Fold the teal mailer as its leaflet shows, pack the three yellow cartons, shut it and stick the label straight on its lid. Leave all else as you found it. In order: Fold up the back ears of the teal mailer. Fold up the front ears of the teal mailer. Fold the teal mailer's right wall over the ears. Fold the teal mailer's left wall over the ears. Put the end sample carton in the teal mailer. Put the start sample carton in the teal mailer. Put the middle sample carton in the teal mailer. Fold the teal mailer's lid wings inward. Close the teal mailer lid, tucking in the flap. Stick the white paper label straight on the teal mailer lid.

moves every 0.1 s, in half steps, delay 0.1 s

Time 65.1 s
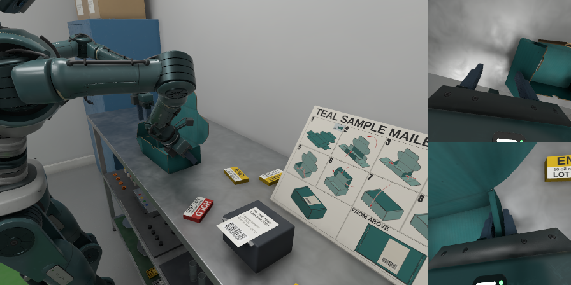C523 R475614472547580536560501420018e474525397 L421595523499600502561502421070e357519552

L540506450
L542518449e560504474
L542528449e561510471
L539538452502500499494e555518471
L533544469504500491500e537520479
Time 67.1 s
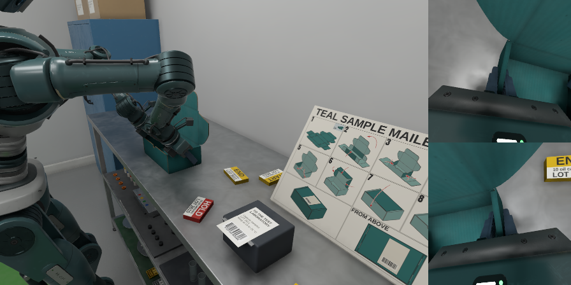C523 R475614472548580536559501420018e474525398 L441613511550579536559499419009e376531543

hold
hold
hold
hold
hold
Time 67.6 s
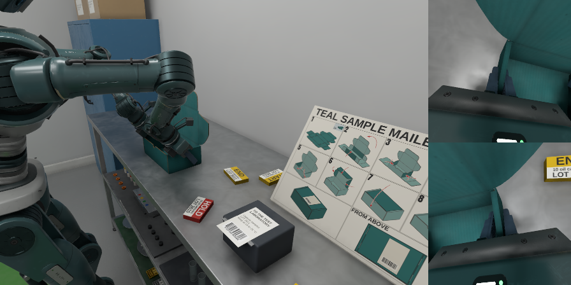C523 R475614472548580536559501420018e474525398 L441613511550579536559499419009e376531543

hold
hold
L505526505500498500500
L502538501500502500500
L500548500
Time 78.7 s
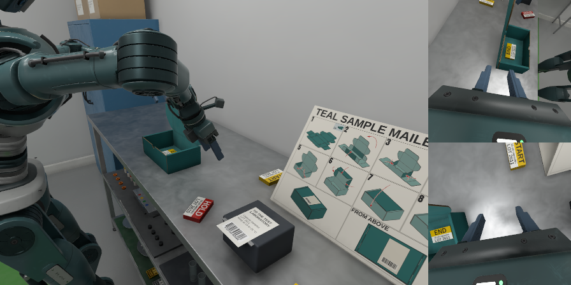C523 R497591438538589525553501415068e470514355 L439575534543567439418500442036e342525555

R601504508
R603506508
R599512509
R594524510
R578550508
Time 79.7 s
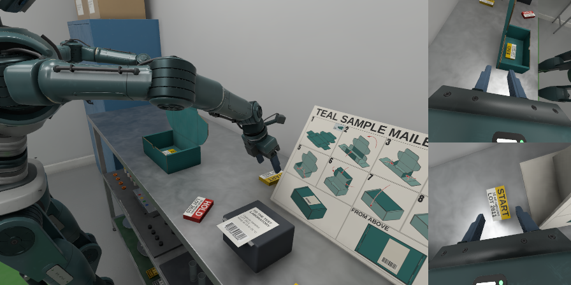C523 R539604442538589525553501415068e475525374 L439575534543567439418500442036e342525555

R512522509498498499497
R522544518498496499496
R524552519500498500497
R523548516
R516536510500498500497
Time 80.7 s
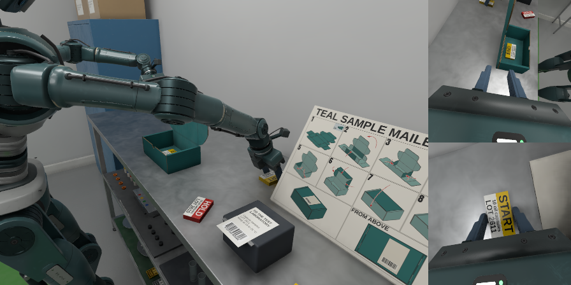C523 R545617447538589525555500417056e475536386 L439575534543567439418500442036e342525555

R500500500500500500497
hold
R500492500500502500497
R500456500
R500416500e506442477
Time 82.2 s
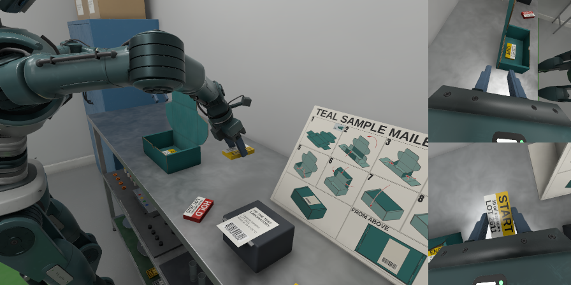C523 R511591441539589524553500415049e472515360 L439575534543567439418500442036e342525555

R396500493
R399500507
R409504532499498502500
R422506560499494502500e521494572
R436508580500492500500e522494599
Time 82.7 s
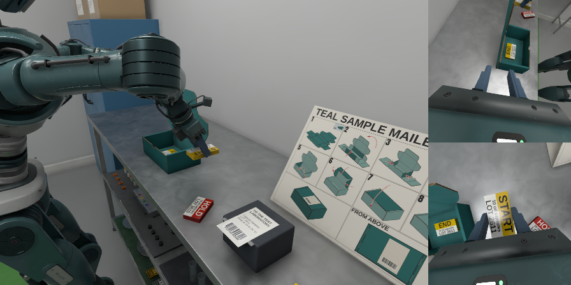C523 R484591442539589524553500415049e471516359 L439575534543567439418500442036e342525555

R444508589500494500500e517496608
R447506592499496502500e508504610
R449506590500496500500e502508604
R447504592e493510604
R448504590e486510602
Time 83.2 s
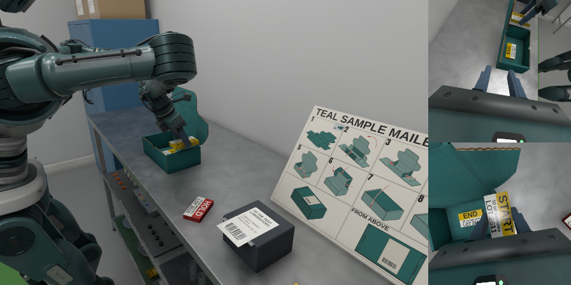C523 R468593466537589526557499418049e475516387 L439575534543567439418500442036e342525555

R449516586e478518600
R454528579
R468558552
R485580525
R496576507
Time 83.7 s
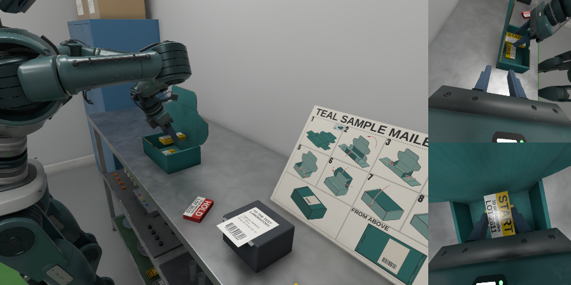C523 R455600487538589526558499418049e469522413 L439575534543567439418500442036e342525555

R500552500
R501526498
R501508498
R501502498499500502500
hold
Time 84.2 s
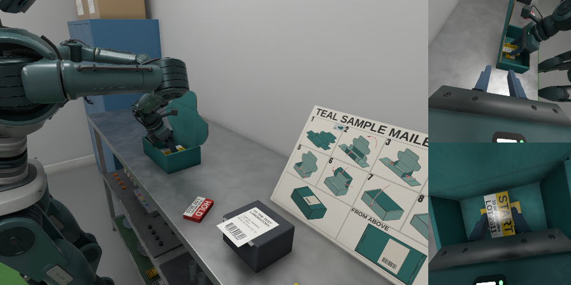C523 R455612488538589526558500418049e468530415 L439575534543567439418500442036e342525555

hold
R500498500500500500515
hold
hold
hold
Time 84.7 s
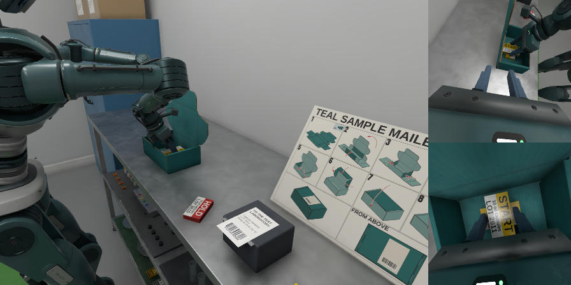C523 R455612488537589526558500418061e468530415 L439575534543567439418500442036e342525555

R498494499
R484460490
R471426478
R478418465497500503500
R497430456493500511500
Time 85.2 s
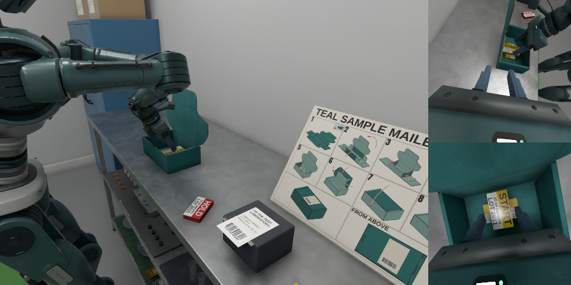C523 R451604485537589526558500418064e469525413 L439575534543567439418500442036e342525555

R521456450487500519500
R539478446481500526500
R550488445478500529500
R555494442478500529500
R552496437478500529500
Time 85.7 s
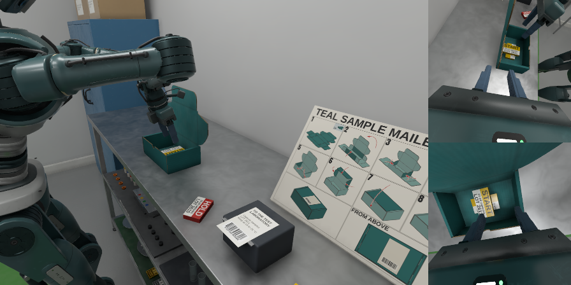C523 R457592472519597514558500418064e474517397 L439575534543567439418500442036e342525555

R542496433480502528504
R532496417487514517500
R523498405494526507500e500492413
R512498398500530500500
R507496396501530498500
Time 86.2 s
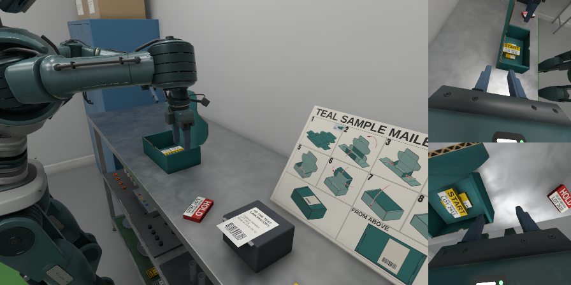C523 R468591451500600500549500413068e475517378 L439575534543567439418500442036e342525555

R508498397498530499500
R516498401498530499500
R530500402500530500500
R543500406500528500500
R554500411498524499500
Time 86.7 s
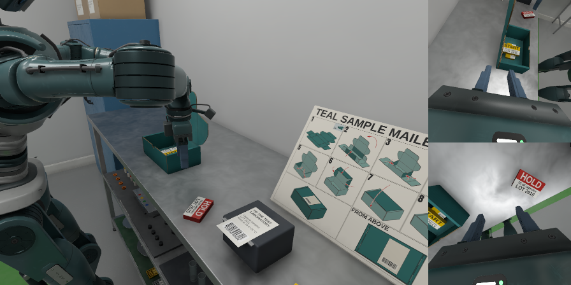C523 R472591423500600501522501403068e468519349 L439575534543567439418500442036e343524555

R560502412498524499500
R560502414498526499500
R560502414498526499500
R559502416500524500500
R560502414500524500500
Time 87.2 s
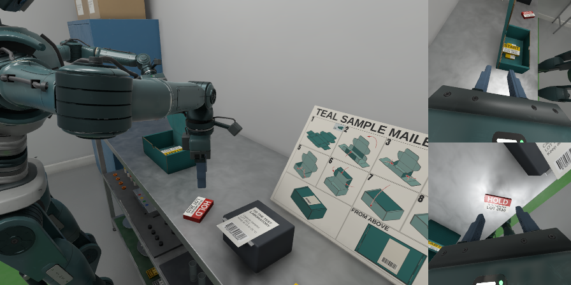C523 R488591399500600500498500400068e456522331 L439575534543567439418500442036e343524555

R560502414498526499500
R559502416498526499500
R560502414498524499500
R560502414498524499500
R560502414500524500500
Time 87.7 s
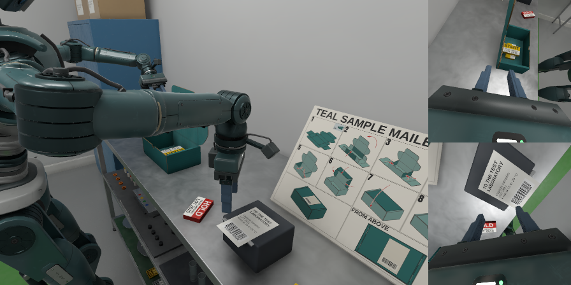C523 R505592375500600500475500403068e450524325 L439575534543567439418500442036e343524555

R560502414500526500500
R559502416499526498500
R559502416499524498500
R560502414498524499500
R559504416498526499500
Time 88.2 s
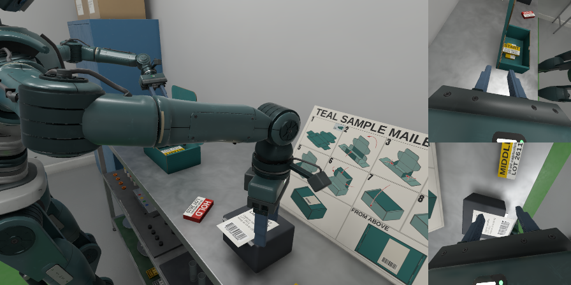C523 R521592352500600501452500412068e451524326 L439575534543567439418500442036e343524555

R552518429498528499500
R540534440498532499500
R531548454498534499500e537510547
R523554469499532498500e533518546
R515532483499520498500e519516530
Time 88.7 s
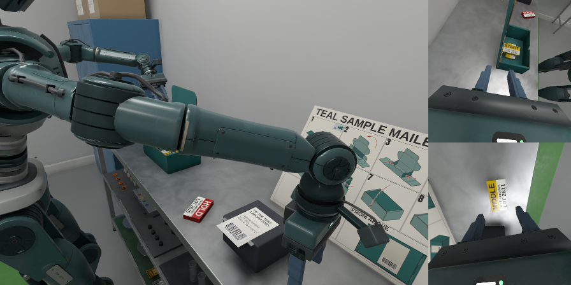C523 R534599333499600500429499429068e461527337 L439575534543567439418500442036e342525555

R503512495500508500500
hold
R500500500
hold
R500504500500500500497
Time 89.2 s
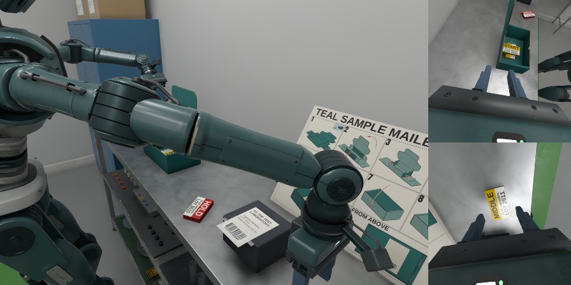C523 R536603331500600500423500436068e464529341 L439575534543567439418500442036e342525555

R502524501500498500496
R502544501
R502556501
R502552501
R500538500
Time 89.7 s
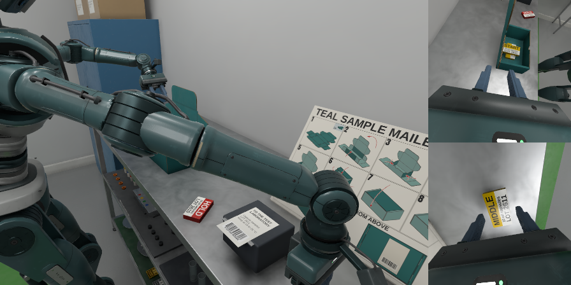C523 R536613332500600500424500436064e466535346 L439575534543567439418500442036e342525555

R500524500500500500497
hold
R500504500500498500497
hold
R500500500500500500497
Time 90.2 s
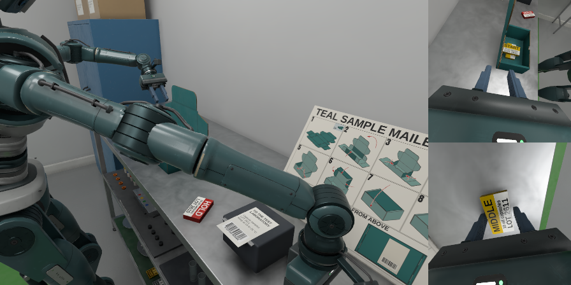C523 R536618332500600500424500435058e467541350 L439575534543567439418500442036e342525555

hold
R500498500500500500497
hold
R500500500500500500497
hold
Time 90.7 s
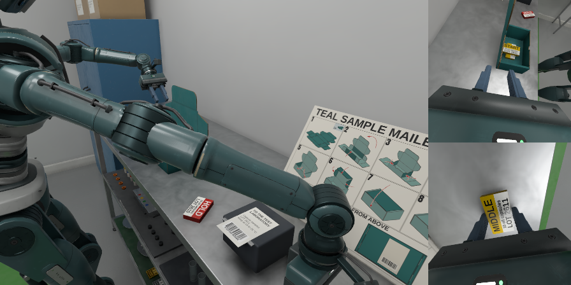C523 R536618332500600500424500435050e467540350 L439575534543567439418500442036e342525555

R500494500500500500497
R500456500500494500500
R499414502500486500500
R494398507500476500500
R490408516500468500500
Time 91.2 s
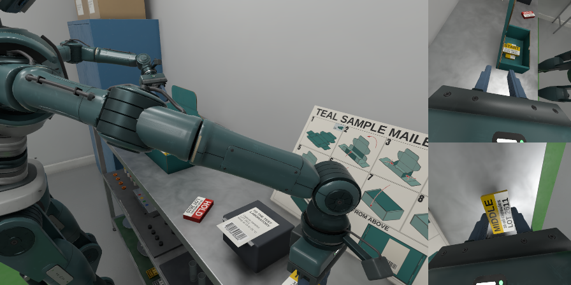C523 R536605332500600500429500429049e465532344 L439575534543567439418500442036e342525555

R475436541500468500500
R457464563500472500500
R446482579502474501500
R442494586502474501500
R439498590501476502500
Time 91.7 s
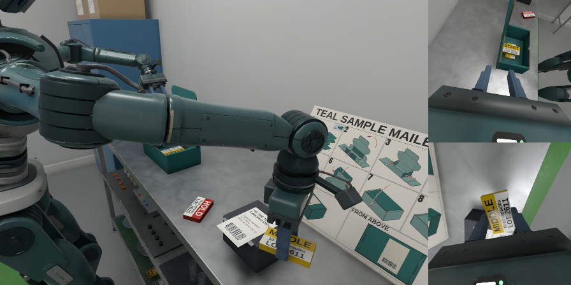C523 R526592346501600500451500413049e454524329 L439575534543567439418500442036e342525555

R437500591501476502500
R439498591502476501500
R439500590500476500500
R437500589499476502500
R437498589501474502500e508492508
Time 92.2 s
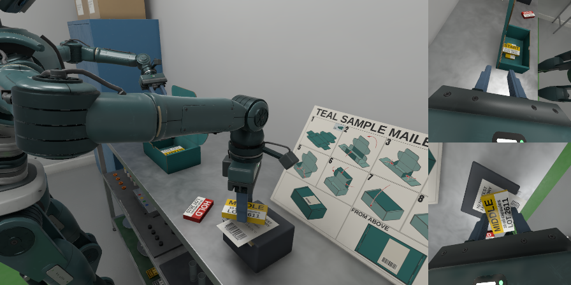C523 R509592371501600499472500404049e450524324 L439575534543567439418500442036e342525555

R439498590502474501500e514490516
R439498590502476501500e519488522
R438498587501476502500e524488527
R438498587501476502500
R440498588502476501500
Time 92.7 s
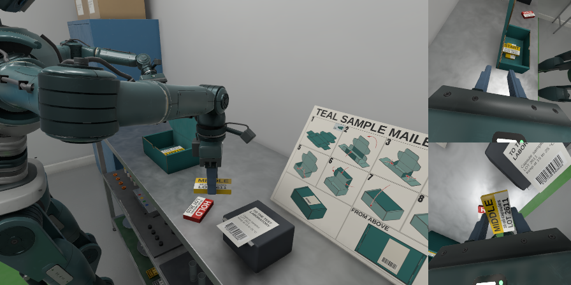C523 R492591395500600500496500400049e454522329 L439575534543567439418500442036e343525555

R440498588500476500500
R440498588499476502500
R439498590501476502500
R445500591502474501500e541484579
R456500596502474501500e540480591
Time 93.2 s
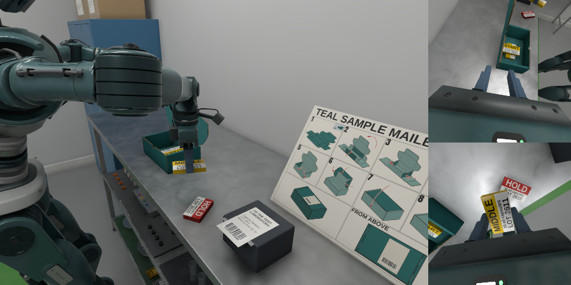C523 R475591419500600500519500402049e465519344 L439575534543567439418500442036e342525555

R471502602502472501500
R487504604500470500500
R497504605500470500500
R501506606502470501500
R495506604502474501500
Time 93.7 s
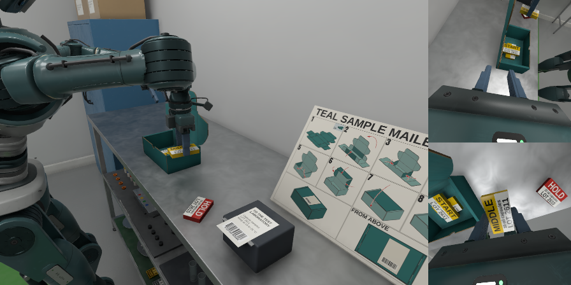C523 R470592447500600499545499411049e474516372 L439575534543567439418500442036e342525555

R487506604500476500500
R472504600500484500500e490502601
R461504595
R453506593
R450512588
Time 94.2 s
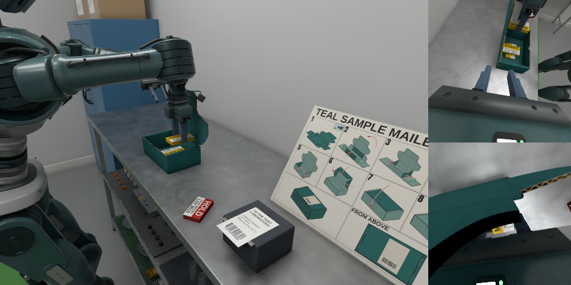C523 R462593475500600499558500419049e473518401 L439575534543567439418500442036e342525555

R459538568
R475570541
R489576518
R498560506
R500532500
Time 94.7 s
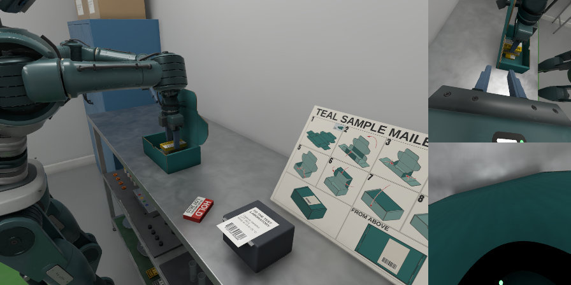C523 R455607488500600499558500418049e467527418 L439575534543567439418500442036e342525555

R501512498
hold
hold
R501502498500500500515
hold
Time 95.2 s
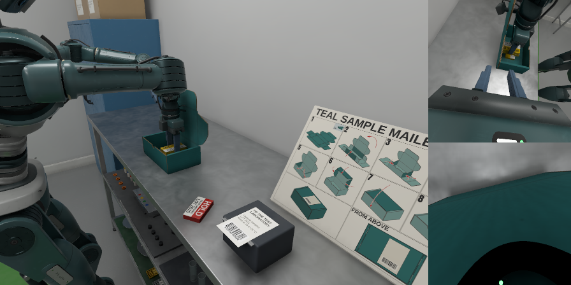C523 R455610488500600500558500418049e466530418 L439575534543567439418500442036e342525555

R500500500
hold
R500496500
R500462500
R501422496500502500472
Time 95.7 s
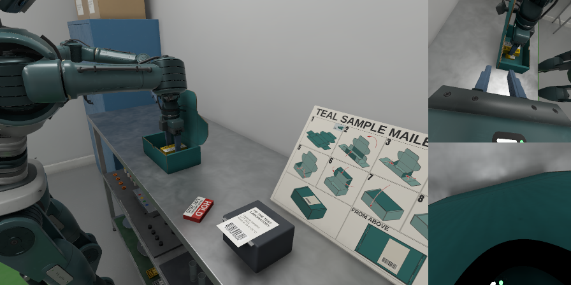C523 R455609488500600500558500418064e467529418 L439575534543567439418500442036e342525555

R502416484501510502500e513448474
R502432468501518504500e516456461
R504456453501528504500e518466449
R502472445500534506500e520480441 Le500502500
R503476441500536506500
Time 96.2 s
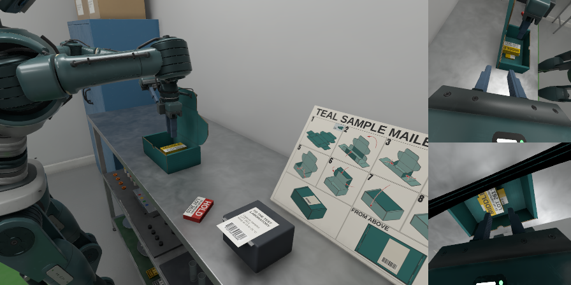C523 R455591480498600501543502410036e470518409 L439576534543567439418500442036e342525555

R504480439500538506500
R507482442500538508500
R514476446500536506500
R521472450500536506500
R526470455500536506500
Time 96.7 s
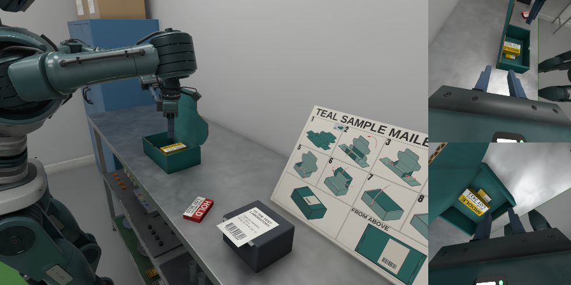C523 R458585464493600504509505401036e474514391 L439575534543567439418500442036e343524555

R533468461500536506500
R537466462500536506500
R540464465500536506500e494486451
R542462467500538506500e492484450
R541466471500538506500e492488459
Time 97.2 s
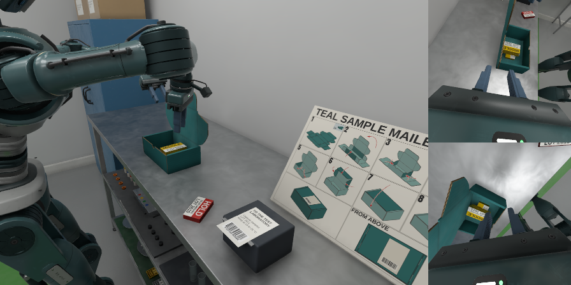C523 R467575453489599509474506404036e474512375 L439575534543567439418500442036e343524555

R540470482500536506500
R540474498500536506500
R540480513500536506500
R540486529500536506500
R538490543502536507500 L501502498
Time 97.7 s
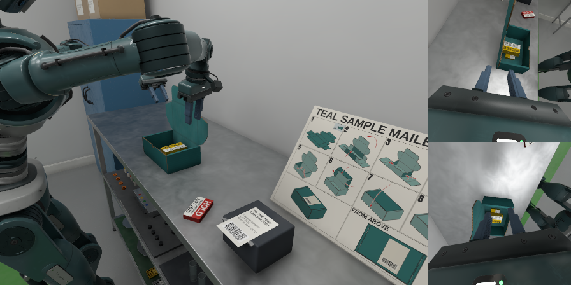C523 R479568452486598514442504419036e473509370 L439575534543567439418500442036e342525555

R537492549503536505500 L513522481
R533498548501536504500 L528546458500500500480
R524524543501528504500 L529550452e530512495
R513552538501518502480e504516538 L525540461
R503564528500510500500 L514522479
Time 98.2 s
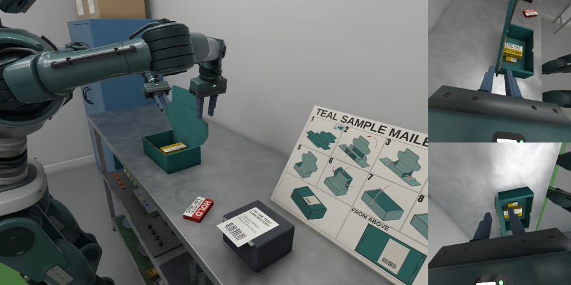C523 R487570465486597520420501440036e474511380 L444584526543567439418500442019e347527554

R495558517 L504508493
R494540509
hold
hold
hold
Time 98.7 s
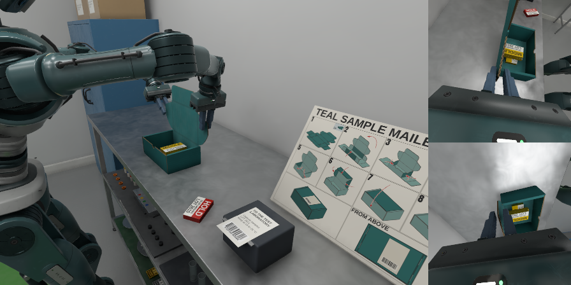C523 R486581468487597520418501442016e475515385 L445586524543567439418500442016e350528554

hold
R500500500500500500484 L500500500501500498484
hold
hold
hold
hold
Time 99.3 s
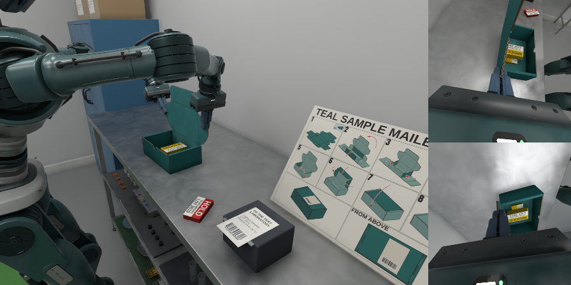C523 R486580468487597520418501442002e475515385 L445586524544567440418501442002e349528554

R497500497502512501500 L496500499499488502500
R491500496502528501500 L493502496499474502500
R489500495502534501500 L488502491500466500500
R489500495501536502500 L488502491499464502500
R488498497501536502500 L492502492499464502500
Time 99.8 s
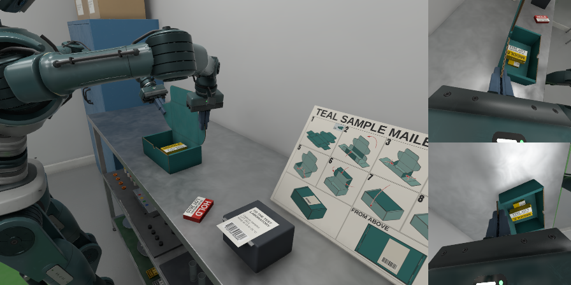C523 R484581467491597522409501460002e475514383 L443585522555566449432501427002e343526555

R488498497502536501500 L492502490499464502500
R488498497502534501500 L492502490501466502500
R490498499502532501500e497484495 L494504490501468502500
R492498500502528501500 L496504493499472502500e514448493
R492498500502524501500 L494504492499478504500e505482497
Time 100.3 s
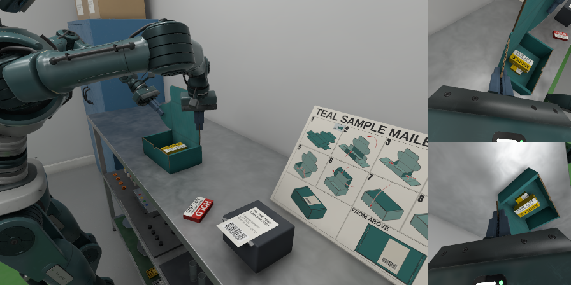C523 R481581466499597524400501491002e474510380 L442585519569566469458501409002e340515554

R494500500501520502500 L498504493499482504500e498512501
R495498503502518501500 L498504493499482504500
R491498502502520501500 L498504493499478502500
R489498503502528501500 L498504491499470502500
R489498503502534501500 L501504490499464502500
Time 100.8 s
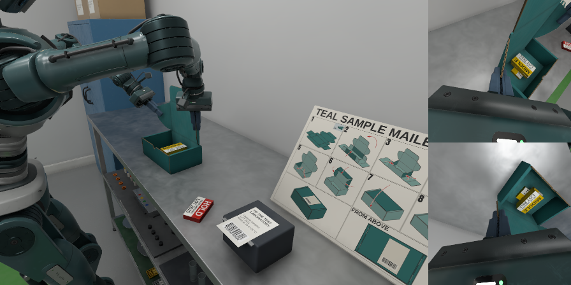C523 R479581466504597524401501511002e474508380 L441585517573566482476501403002e338518555

R486498505502536501500 L501504490499462502500
R488500505502536501500 L503504490499462502500
R488500505502536501500e496484514 L503504488499464502500
R488500505502536501500e495482517 L503502488499464502500
R488498507502536501500 L503502488498462501500
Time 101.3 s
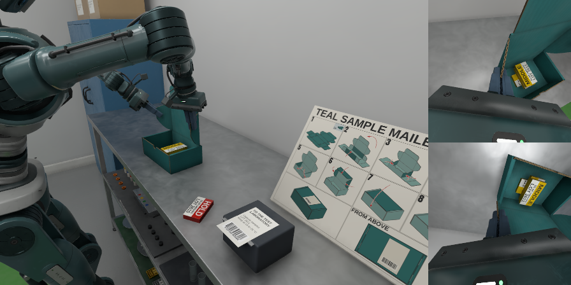C523 R476581467512597522410501544002e473505383 L441585514575566508511501401002e342529555

R490500508501534502500 L505502489498464501500
R492500508502534501500 L505502487499464502500e566514484
R489500510502536501500 L505502487499464502500e567512482
R489498510502536501500 L507502489498464501500e564516477
R491498510502536501500 L507502489498464501500e563518473
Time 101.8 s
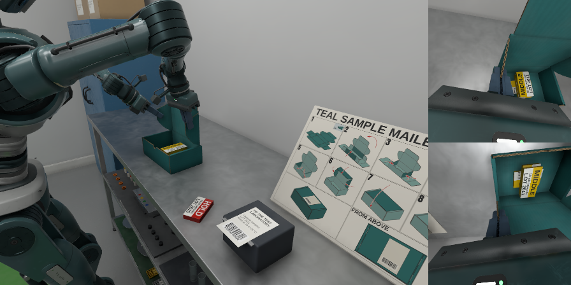C523 R473581469518597517430501572002e472502389 L442585510567566534544501410002e358534551

R493500511502536501500 L507504487498464499500e564516469
R492502508505530497500 L503506488501470496500
R488506499511516488500 L497510489507486487500
R484510492516504479500e495484495 L490514491514498479500
R480512489519500476500 L486518490517500475500
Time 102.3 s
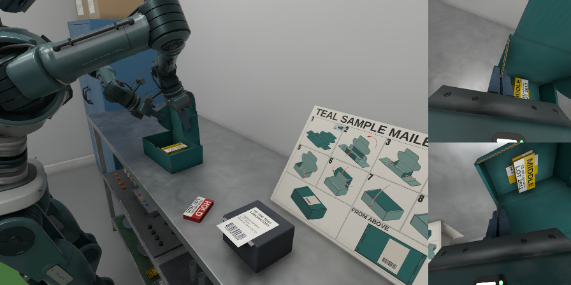C523 R471582470529594517450500586002e470500394 L442586507562559552565500424002e372539544

R480514489519500476500 L486518490517500475500
R482518489518500478500 L488520491517500475500
R484518490516498477500 L489520493517502475500
R486520490515494475500e504520516 L489522495518506478500e507524487
R487516493513494481500e502518515 L491520496515506481500e507516489
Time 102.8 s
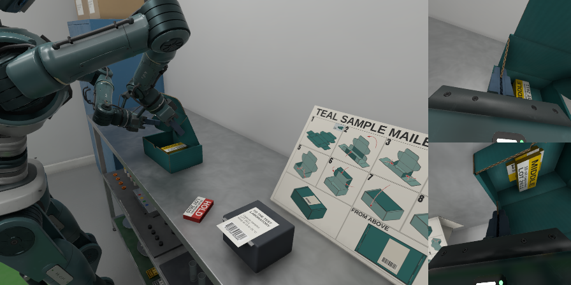C523 R466586467551580533449498586002e470500395 L439590505574532559564497423002e374548540

R492510498506496491500 L495512497507504489500
hold
R499502502499498502500
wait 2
R499500502499498502513
hold
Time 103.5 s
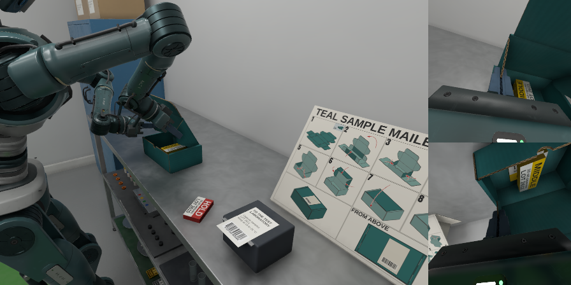C523 R465587466556574537447498585002e471503397 L438592505577523560562498422002e376550538

hold
hold
R496488493499500502526
R483456477
R482438464496492501500
